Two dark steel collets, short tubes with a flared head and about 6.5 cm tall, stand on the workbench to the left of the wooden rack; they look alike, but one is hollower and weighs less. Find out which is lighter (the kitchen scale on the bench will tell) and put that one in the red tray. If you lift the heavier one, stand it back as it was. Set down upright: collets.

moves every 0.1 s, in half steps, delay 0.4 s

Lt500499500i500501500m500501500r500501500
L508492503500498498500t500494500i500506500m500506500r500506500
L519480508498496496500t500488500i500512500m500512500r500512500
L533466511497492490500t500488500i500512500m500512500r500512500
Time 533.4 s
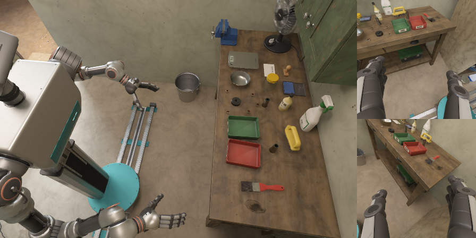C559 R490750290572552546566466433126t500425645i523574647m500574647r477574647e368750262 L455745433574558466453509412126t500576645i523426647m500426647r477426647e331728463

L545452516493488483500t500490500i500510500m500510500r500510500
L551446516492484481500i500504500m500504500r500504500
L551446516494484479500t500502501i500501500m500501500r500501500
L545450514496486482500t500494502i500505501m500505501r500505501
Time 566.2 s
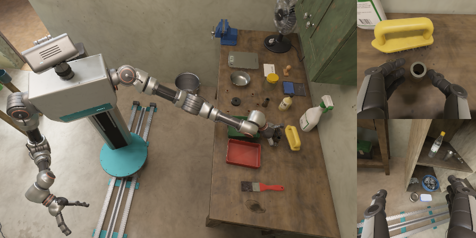C559 R368796283574552457472466410126t500425645i523574647m500574647r477574647e287796379 L638787388567572483475500403048t500533645i523468646m500468646r477468646e517742420

L500500500
hold
Lt500491500i500508500m500508500r500508500
Lt500487500
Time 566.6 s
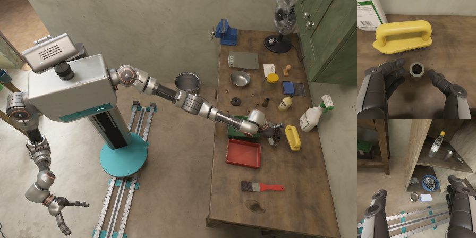C559 R368796283574552457472466410126t500425645i523574647m500574647r477574647e287796379 L638784388567572483475500403048t500534645i523468646m500468646r477468646e517743420

Li500508500m500511499r500508500
Lt500493500m500511498
Lm500511498
Lm500510498
Lt500498500m500510498
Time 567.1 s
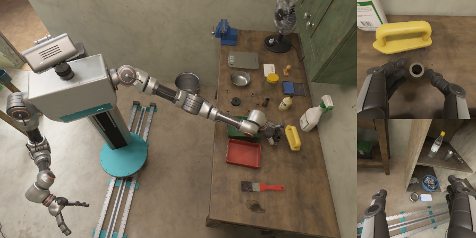C559 R368796283574552457472466410126t500425645i523574647m500574647r477574647e287796379 L638784388567572483475500403042t500531645i523471646m500471646r477471646e517742420

Lm500511497
Lt500495499
Lt500493498
Lt500491497
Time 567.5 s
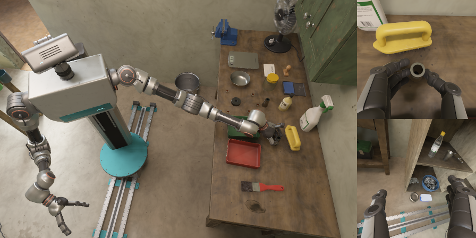C559 R368796283574552457472466410126t500425645i523574647m500574647r477574647e287796379 L638784388567572483475500403024t500523645i523477646m500481645r477477646e517742420

Lt500489496
hold
L500496500
L500480500
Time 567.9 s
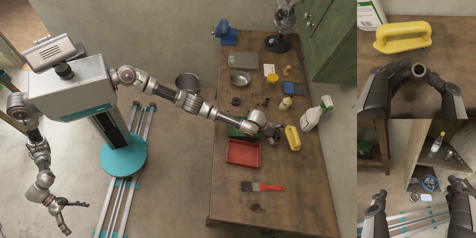C559 R368796283574552457472466410126t500425645i523574647m500574647r477574647e287796379 L638784388567572483475500403022t500524646i523477646m500483645r477477646e517742420

L500458502
L497434512e507498531
L492418525
L484426551500496500500
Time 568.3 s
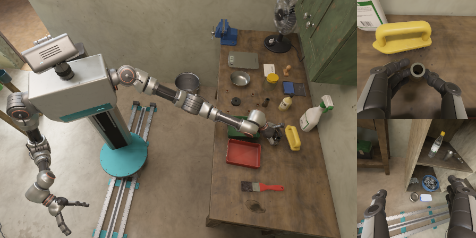C559 R368796283574552457472466410126t500425645i523574647m500574647r477574647e287796379 L638784388567572483475500403022t500522645i523477646m500482646r477477646e517743420

L476444576500492500500
L470466594500490500500
L470484600500488500500
L469494602500486500500
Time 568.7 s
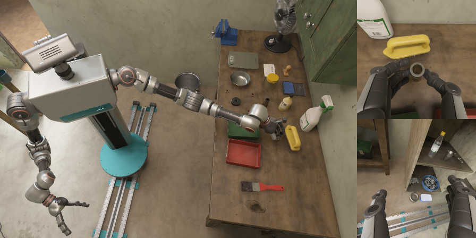C559 R368796283574552457472466410126t500425645i523574647m500574647r477574647e287796379 L637774389567572483475500403022t500521645i523477646m500482646r477477646e518743426

L467498602500486500500
L467500604500484500500e474536552
L469500604502482502500e476528544
L469500604502480502500e473528538
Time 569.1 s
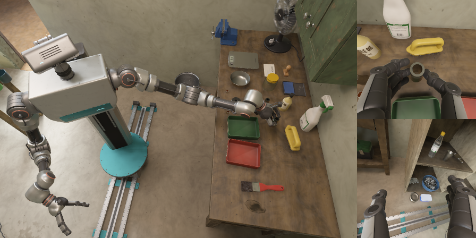C559 R368796283574552457472466410126t500425645i523574647m500574647r477574647e287796379 L632763407568572487481500402022t500521645i523477646m500482646r477477646e515751442

L467500602500480500500e473528534
L467500602500480500500e475524532
L469500602502480500500e478520528
L471500604502478500500e480516526
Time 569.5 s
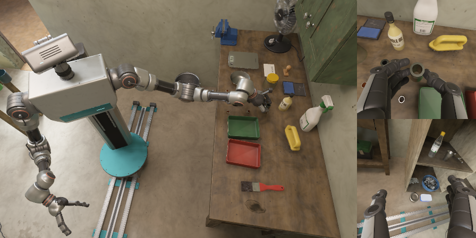C559 R368796283574552457472466410126t500425645i523574647m500574647r477574647e287796379 L625763429570572494492500400022t500521645i523477646m500482646r477477646e509759453

L471500604500478500500e482512525
L477500604500478500500e486508525
L483500605502480502500e492500525
L487500605502480502500e496494524
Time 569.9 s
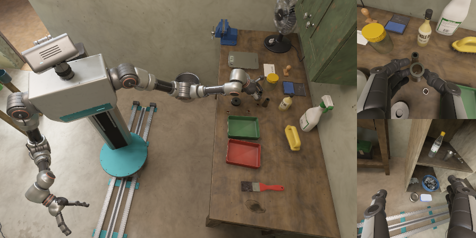C559 R368796283574552457472466410126t500425645i523574647m500574647r477574647e287795379 L617763455569572506509500400022t500521645i523477646m500482646r477477646e504764460

L491500606502478500500e498490524
L495500606502480500500e502486524
L497498606500480500500e504482526
L497498606500480500500e506478527
